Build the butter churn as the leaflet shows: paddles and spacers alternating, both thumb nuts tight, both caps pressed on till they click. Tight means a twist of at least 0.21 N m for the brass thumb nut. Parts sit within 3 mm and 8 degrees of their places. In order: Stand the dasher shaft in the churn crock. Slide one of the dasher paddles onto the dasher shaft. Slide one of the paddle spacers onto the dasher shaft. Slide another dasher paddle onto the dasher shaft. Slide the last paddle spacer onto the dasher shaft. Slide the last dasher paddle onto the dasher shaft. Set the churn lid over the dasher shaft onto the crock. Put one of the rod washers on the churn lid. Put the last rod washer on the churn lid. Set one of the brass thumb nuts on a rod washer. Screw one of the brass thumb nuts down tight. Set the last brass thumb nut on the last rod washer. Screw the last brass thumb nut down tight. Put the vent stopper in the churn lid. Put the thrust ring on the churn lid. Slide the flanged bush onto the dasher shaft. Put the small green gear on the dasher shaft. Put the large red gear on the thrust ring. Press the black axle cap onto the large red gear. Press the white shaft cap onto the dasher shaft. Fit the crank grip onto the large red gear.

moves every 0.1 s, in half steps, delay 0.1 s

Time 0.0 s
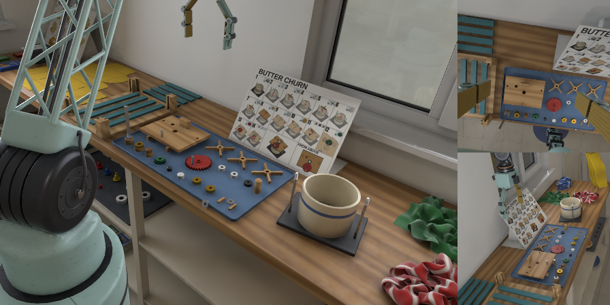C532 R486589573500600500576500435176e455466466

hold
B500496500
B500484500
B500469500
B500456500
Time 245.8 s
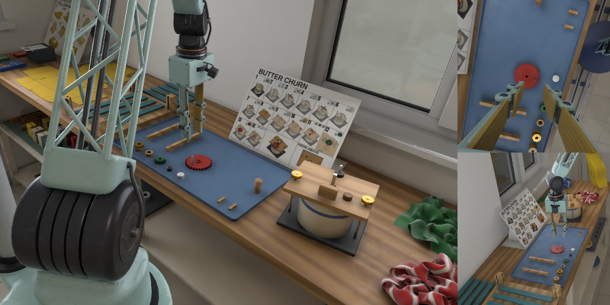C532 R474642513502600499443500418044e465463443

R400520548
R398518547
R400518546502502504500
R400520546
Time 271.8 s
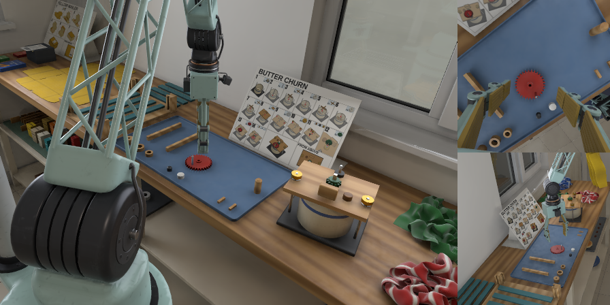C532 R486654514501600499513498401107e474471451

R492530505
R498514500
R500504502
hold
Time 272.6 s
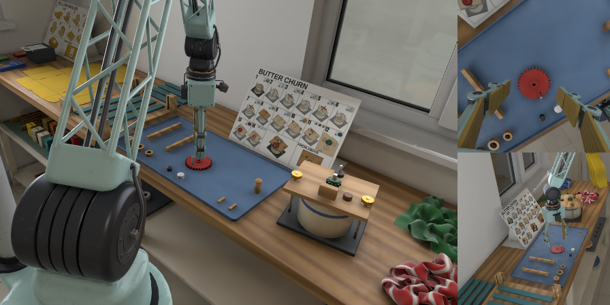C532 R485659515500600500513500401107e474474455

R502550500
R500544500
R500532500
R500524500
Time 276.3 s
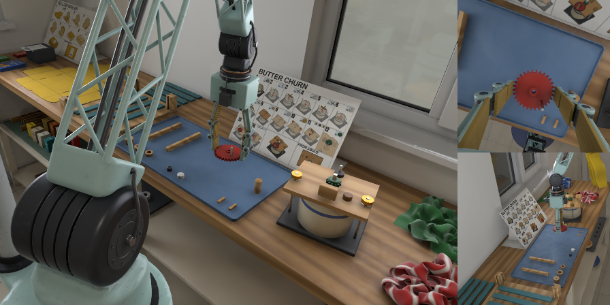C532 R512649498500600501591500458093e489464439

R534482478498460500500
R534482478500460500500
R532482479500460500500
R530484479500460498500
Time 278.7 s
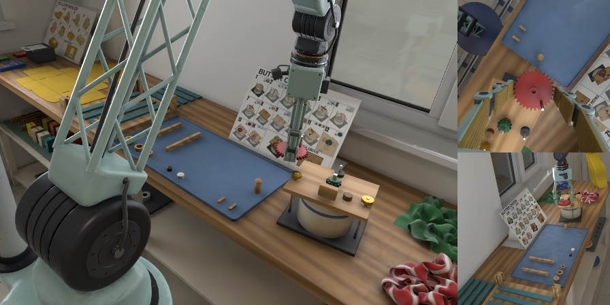C532 R555627470500600501515499599093e506453410

R542480474500460498500
R542478474500460498500
R545478471498460498500
R549480467498462498500
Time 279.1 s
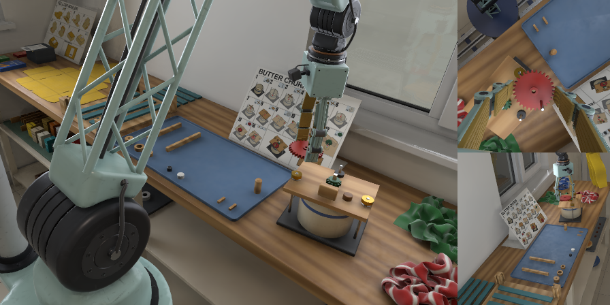C532 R563623465500600501488499599093e508452405

R551490467498470498500
R547498469500480498500
R534510480
R517516488498498498500
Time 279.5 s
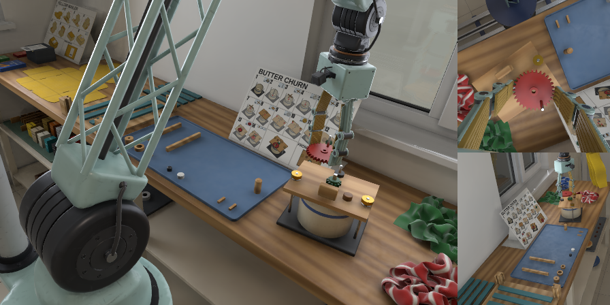C532 R574622458499600501468499595093e514453401

R504512498
R500504500
hold
hold
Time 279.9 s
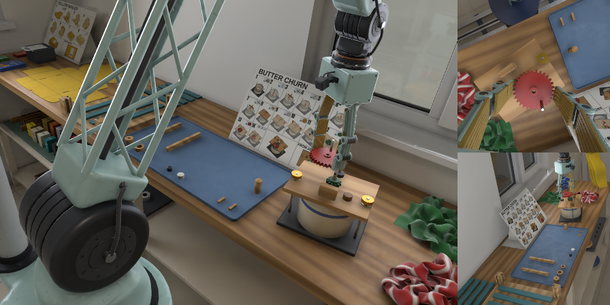C532 R575623457500600500468500595093e514454402

hold
hold
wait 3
R515502505
R533506511
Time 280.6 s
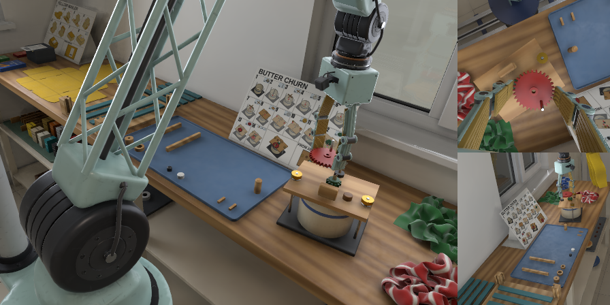C532 R576624458500600500468500595093e515454403

R548512517500498500500
R554516519
R544520514
R529522509
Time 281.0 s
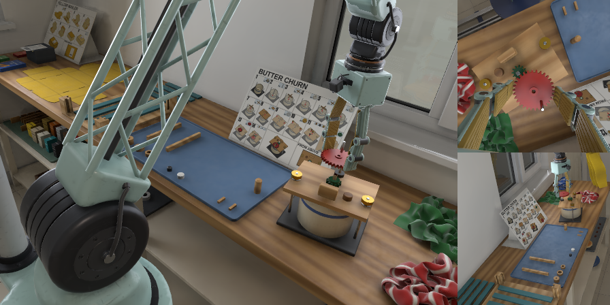C532 R586627461499600500467500595093e523460407

R513520505
R504516502
R500514500
R498510500
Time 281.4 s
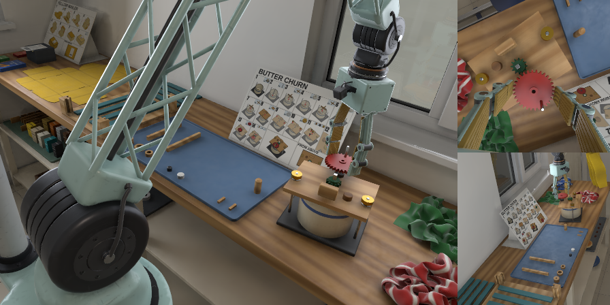C532 R588631462500600500468500595093e525461408

R500506500
hold
hold
R500508500
R500516500
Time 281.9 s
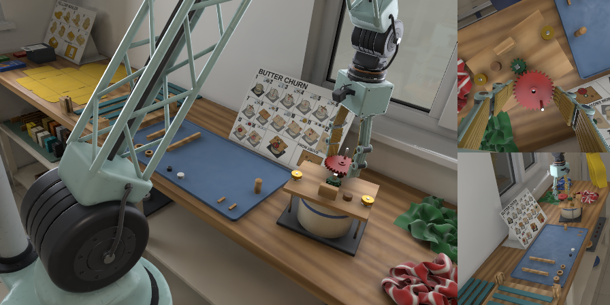C532 R588632462500600500468500595093e526462409

R500520502
R500516500
R500512500
R500508500
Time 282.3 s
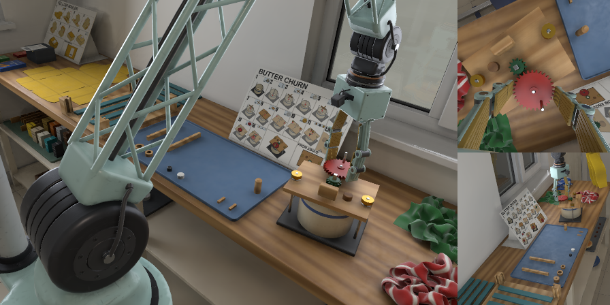C532 R588636462500600500468500595093e528464411

R500504500500498500500
hold
hold
R500500500500500500512
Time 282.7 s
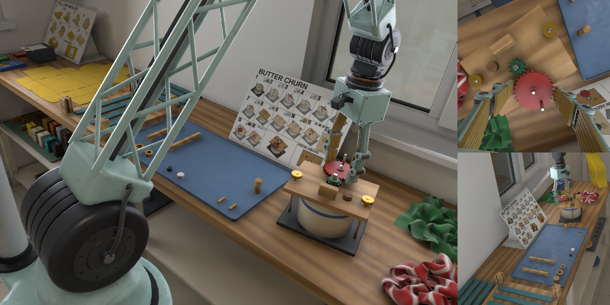C532 R588637462500600500467500594093e528464411

hold
hold
hold
hold
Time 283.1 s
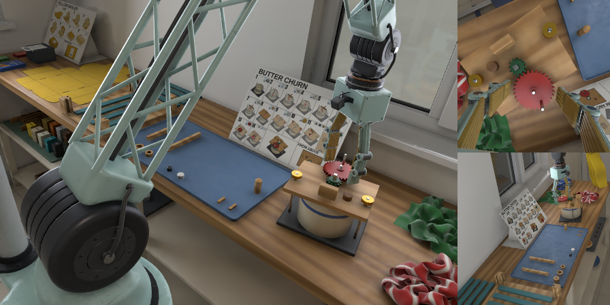C532 R588637462500600500467500594105e528464411

hold
R498478500
R498452500
R494420503500502500500
R486412505500504500460
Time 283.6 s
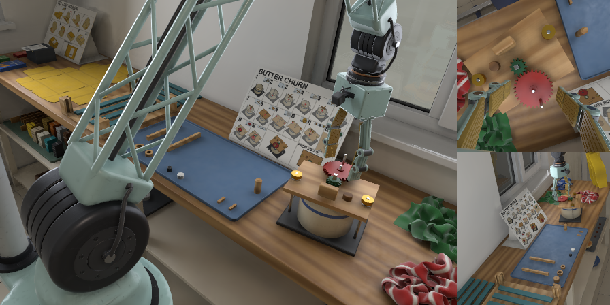C532 R587630462501600500467500594105e523460407

R451440515500510500460
R416482527498516502460
R401516534498520502460
R397526535498522502460
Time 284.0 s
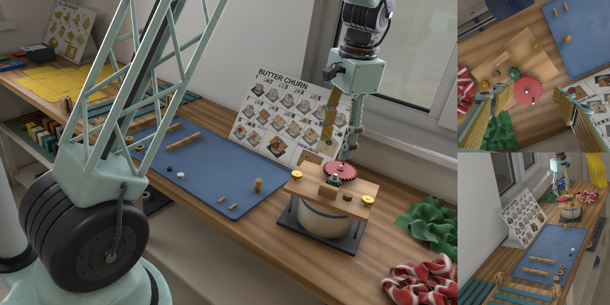C532 R575620466501600500476500597077e512454406

R397528533500522502460
R397530535500524502500
R395530533500526504500
R395532533502526504500
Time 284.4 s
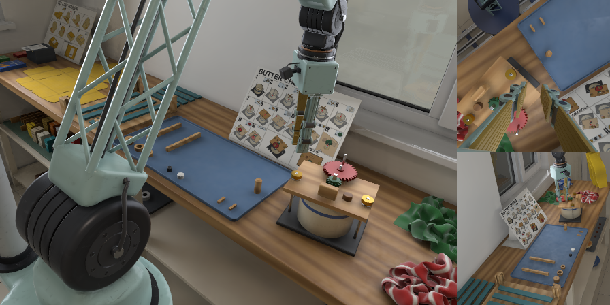C532 R553626473502600499493501600030e502453412

R397532533502526504500
R395528533502528504500
R395530535502528504500
R397532535501528506500
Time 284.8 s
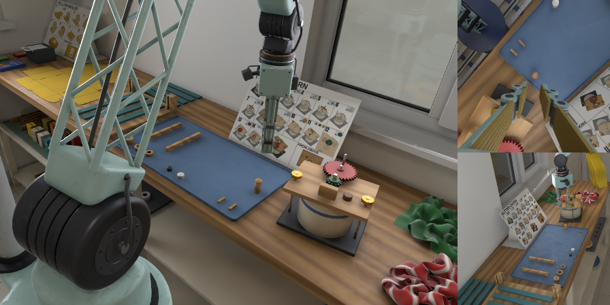C532 R531632480502600500514500599030e493454419

R397532533501528506500
R397532535502528504500
R395530533502526504500
R397530533502526504500
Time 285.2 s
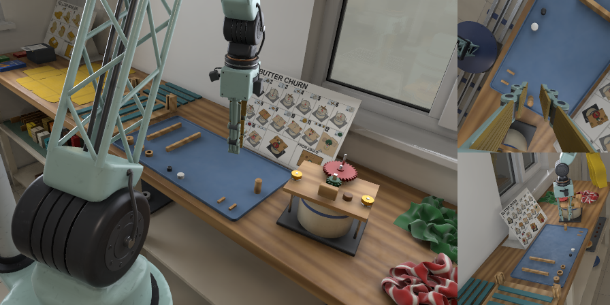C532 R508639487502600499534500594030e483456428

R397530535503526506500
R395530533503526506500
R397532533502524504500
R397532535502522504500
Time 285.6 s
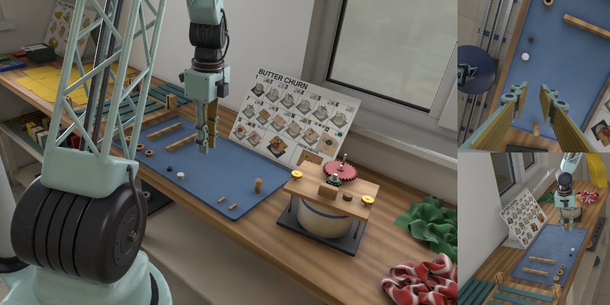C532 R486645494502600500552499585030e471460437

R401536532503520506500
R409542529501518506500
R428548523500512504500
R449550517502506504500
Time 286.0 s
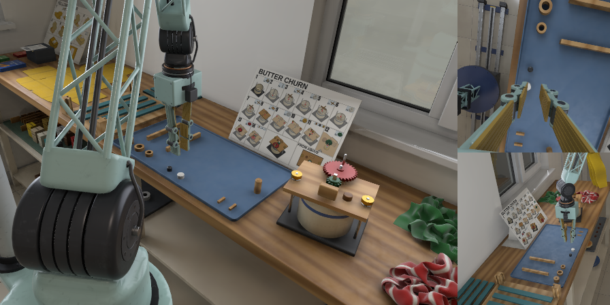C532 R466653501502600499564500577030e460466447

R475542507
R490530503
R498516500
R500506500
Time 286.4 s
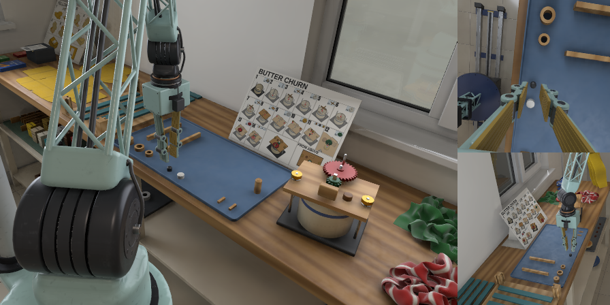C532 R461661502501600500565500576030e459470452

hold
hold
R500516500
R498530498
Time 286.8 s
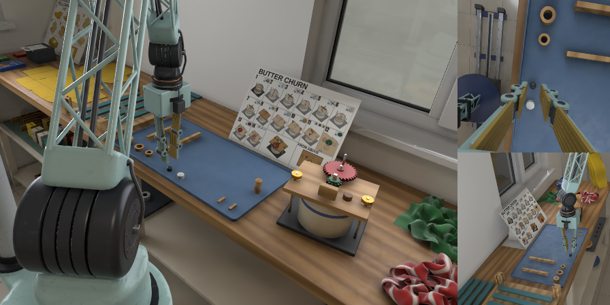C532 R461661502500600500565500576030e459470453

R498534500
R500528498500502500500
R500522500
R500518500
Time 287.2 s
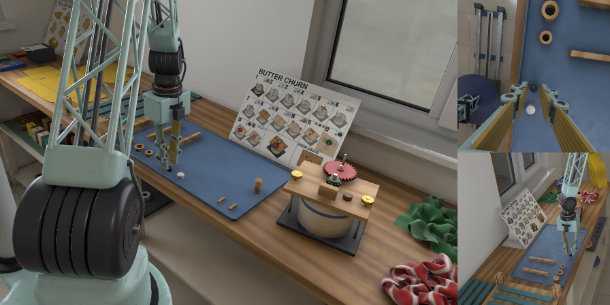C532 R461668502500600500565500576030e459475458

R500512500
R500512500
hold
hold
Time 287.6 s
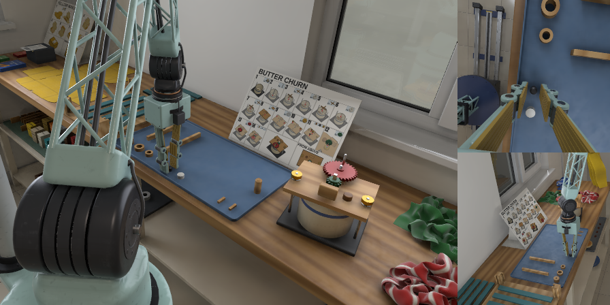C532 R461671502500600500566500576030e459477459

hold
R500500500500500500470
hold
hold
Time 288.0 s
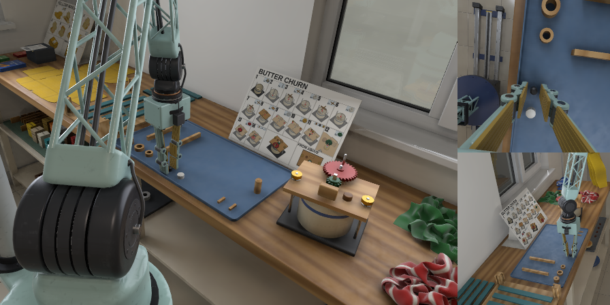C532 R461671502500600500565500576029e459476459

hold
hold
hold
hold
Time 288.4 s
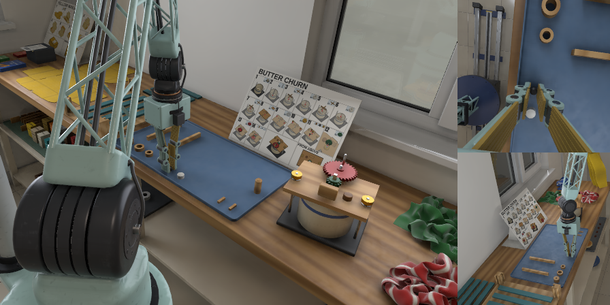C532 R461671502500600500565500576016e459476459

hold
R508478497
R519456494500502500500
R545440485500506500500
R570440479500512500500
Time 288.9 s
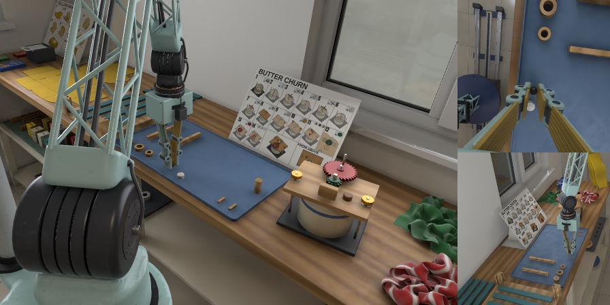C532 R464665501500600501566499575016e460473455

R590448471498516500500
R597456468498516500500
R599462470496516498500
R599462468496518496500
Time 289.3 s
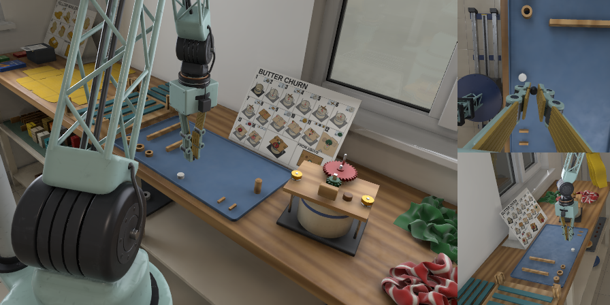C532 R486653494498600501575501566016e476463441

R601464468498520496500
R601464468498520496500
R601464468498520496500
R601464468498520496500
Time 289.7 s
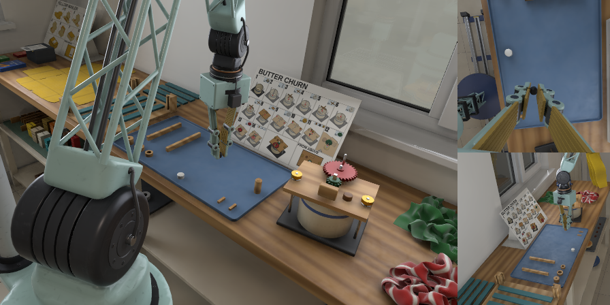C532 R507644488498600501584501554016e487459430

R601464468498522496500
R601462468498522496500
R601464468496522496500
R601464470496522496500
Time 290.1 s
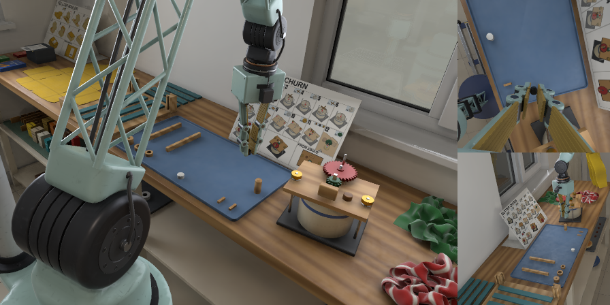C532 R529636481498600501592502540016e497456420

R601462470498520496500
R603462467497520494500
R603464467497520494500
R601464470498518496500
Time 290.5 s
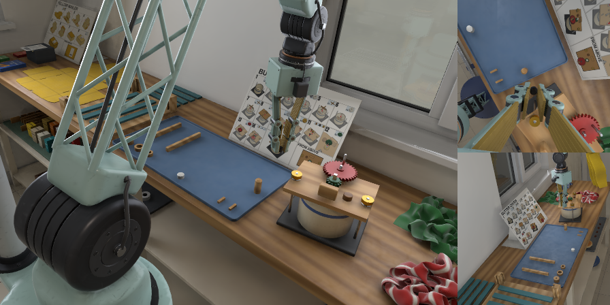C532 R551628474498600501597501525016e505454412

R601464470498518496500
R601464470498518496500
R601468470498516496500
R597472470498514496500
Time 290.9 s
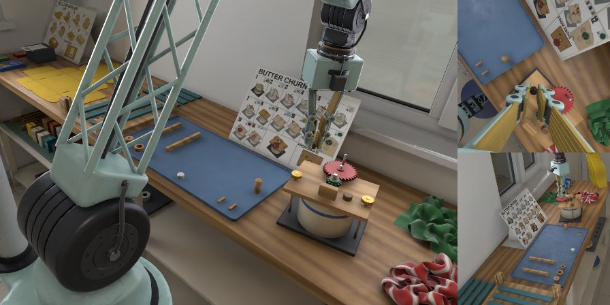C532 R573620468498600501599502513016e513454406

R584486473498510496500
R566500479498506496500
R543512490
R522518496
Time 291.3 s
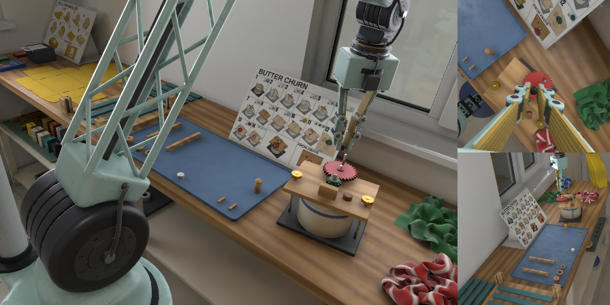C532 R587618463498600501600502507016e520457404

R506516499
hold
hold
R500500500
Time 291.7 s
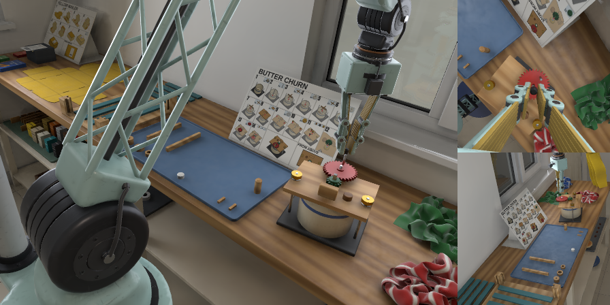C532 R588620463500600500600500508016e521458405

hold
hold
R500516498
R499530494
R500538496
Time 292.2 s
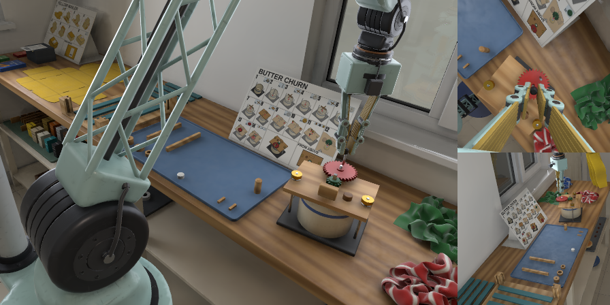C532 R588623463500600500600500508016e522459406

R500532498
R500526500
R500520500
R500514498
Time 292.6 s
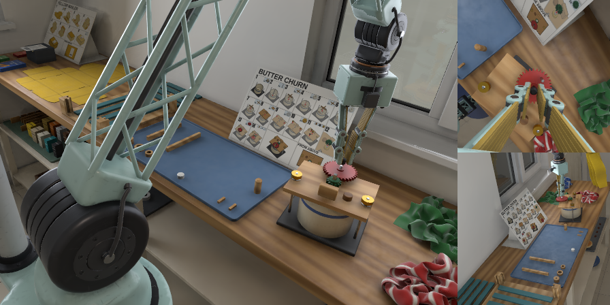C532 R588629462500600500600500508016e525461408

R500512500
R500506500
hold
hold
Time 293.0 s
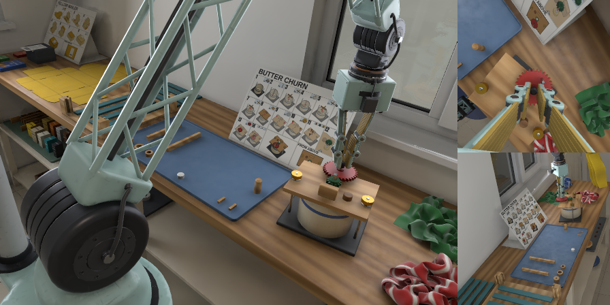C532 R588631462500600500600500508016e526462408

hold
R500506500
R500512500
R500514500
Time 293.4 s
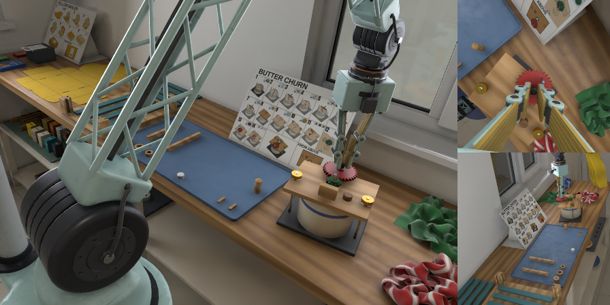C532 R588632462500600500600500508016e526462409

R500512500
hold
hold
hold
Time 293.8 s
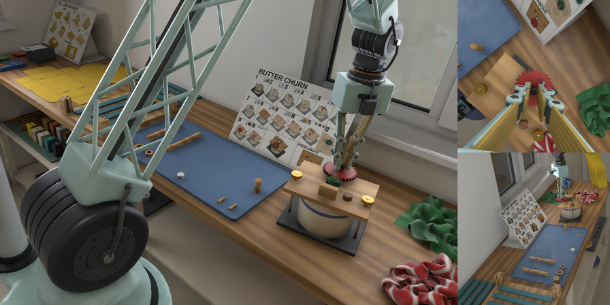C532 R588633462500600501600500508016e526462409

R500504500
R500500500498500500511
hold
hold
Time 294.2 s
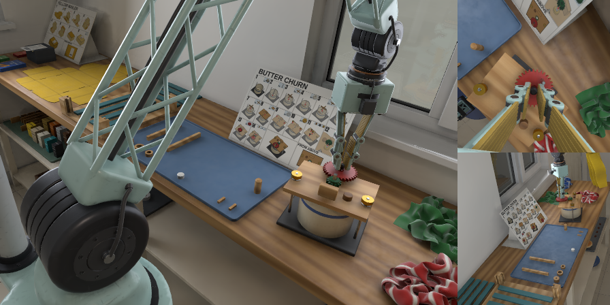C532 R588633462500600499600500507017e526463410

hold
hold
hold
R500478500
R498454500
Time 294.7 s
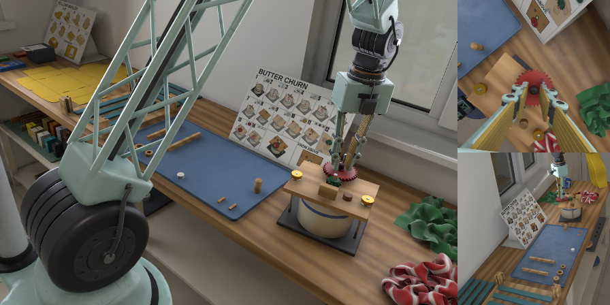C532 R588633462500600500600500507027e526462409

R480434504
R459434512500502500508
R430464519500504500500
R410500525500506500500
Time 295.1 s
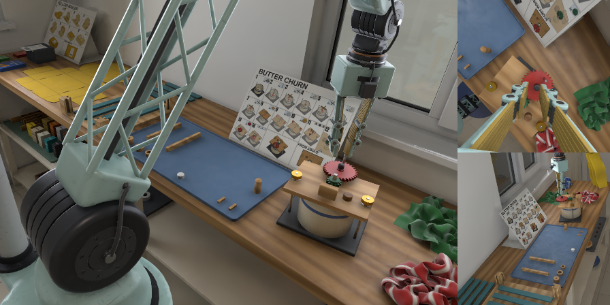C532 R582619464501600500600499506027e515455405

R401524530498508502500
R398530528498508502500
R400532526500508502500
R400532526502508504500
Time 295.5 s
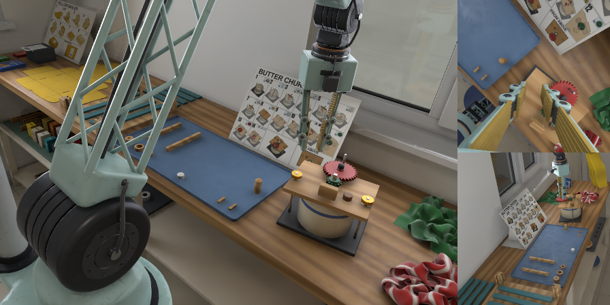C532 R560624469502600499600498501035e506453409

R400532528502510504500
R398532528500510504500
R398532528500510504500
R400532528502510504500
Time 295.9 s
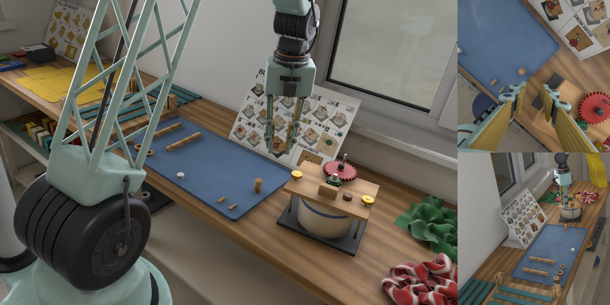C532 R539631475502600499600498493035e497453416

R400532526502510504500
R400534528501510506500
R398534526501510506500
R400534528502510504500
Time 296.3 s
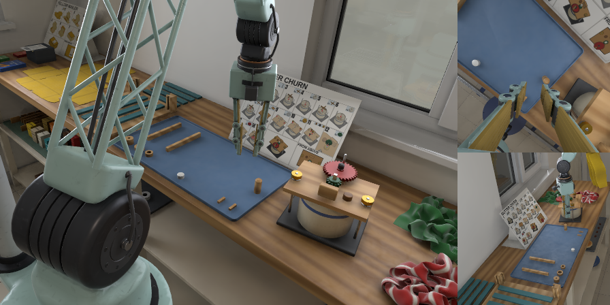C532 R517638481502600499599498486035e488455424

R398532528502510504500
R400532528502508504500
R400532528503508506500
R400534526501508506500
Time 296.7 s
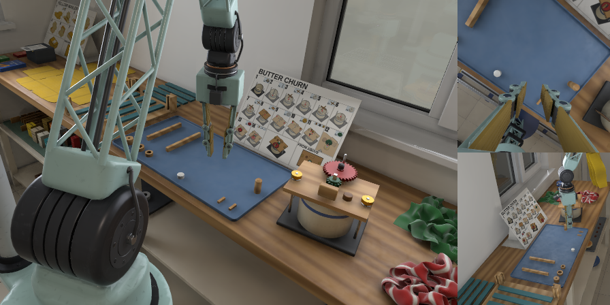C532 R496645487502600499598498479035e477458433

R406540526500506504500
R414544525502506504500
R434548519
R455548511503502506500
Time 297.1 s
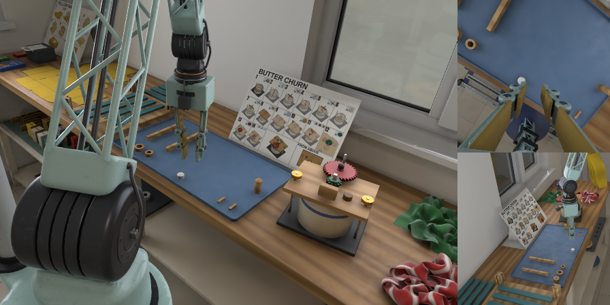C532 R478652491502600499597498474035e469462440

R477542506
R490528503
R498514500
R500504500500500502500
